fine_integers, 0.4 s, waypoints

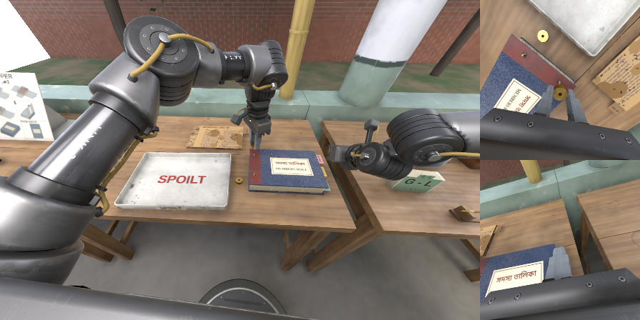R 577 -276 123, 82 4 -58, 5 -100 0, 0. L 600 -1 111, 0 0 -100, 87 49 0, 25. Base. Head 6 46. Camera 131 7 501, 69 7 -72, 10 -99 0
57750,-27628,12282,-27692,-669,-14373,0,59973,-143,11056,-15831,-27109,16,2479,0,0,0,1004,7991

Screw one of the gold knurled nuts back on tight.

57788,-27488,12264,-27696,-680,-14378,0,59993,-342,10856,-15747,-27182,9,0,36,0,6,946,7997
